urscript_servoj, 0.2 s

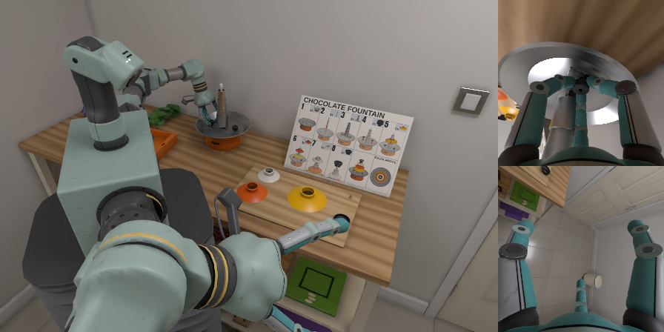R joints 95 116 -35 135 -88 92 -126, 258 -403 446, 80 19 -57, 46 -81 36, 142, tips 0 -82 147, 71 41 147, -71 41 147. L joints 29 85 -32 63 131 -95 -76, 371 679 94, 19 -18 -97, -18 96 -21, 20, tips 0 19 146, 15 -10 145, -16 -9 147. Torso joints 412. Camera 103 -636 820, 26 76 -59, 95 -32 0
servoj([1.6598, 2.0191, -0.6150, 2.3558, -1.5330, 1.6100, -2.1958]) # right
rq_move(0) # right
set_thumb([0.000, -0.082, 0.147]) # right
set_index([0.071, 0.041, 0.147]) # right
set_middle([-0.071, 0.041, 0.147]) # right
servoj([0.4996, 1.4847, -0.5561, 1.0991, 2.2785, -1.6629, -1.3315]) # left
rq_move(219) # left
set_thumb([0.000, 0.019, 0.146]) # left
set_index([0.015, -0.010, 0.145]) # left
set_middle([-0.016, -0.009, 0.147]) # left
set_torso([0.412])

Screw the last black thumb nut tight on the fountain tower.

servoj([0.5067, 1.4884, -0.5681, 1.1037, 2.2771, -1.6520, -1.1553]) # left
rq_move(217) # left
set_thumb([0.000, 0.020, 0.146]) # left
set_index([0.016, -0.010, 0.145]) # left
set_middle([-0.017, -0.009, 0.147]) # left
